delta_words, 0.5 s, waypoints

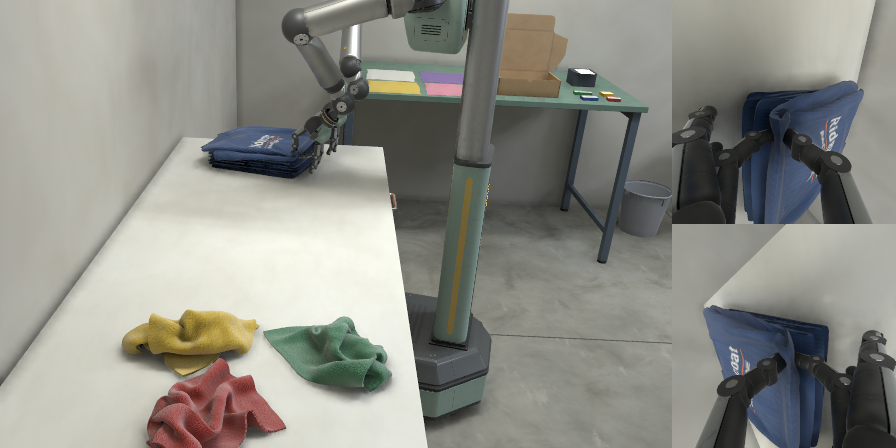R -41 735 2412, -62 77 17, 75 64 -19, 3, tips 0 -5 144, 23 90 139, 0 16 145, -23 81 144. L -96 733 2206, -63 76 16, -74 -65 19, 4, tips 0 6 144, 23 -80 144, 0 -15 145, -23 -80 144. Base. Camera 1625, 2 41 91, 100 -5 0

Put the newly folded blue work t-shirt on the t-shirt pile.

R right 1 open 50t500469501i500511491m500518501r500522486 L right 0 open 49t500529501i500478485m500482501r500477485 B500500500
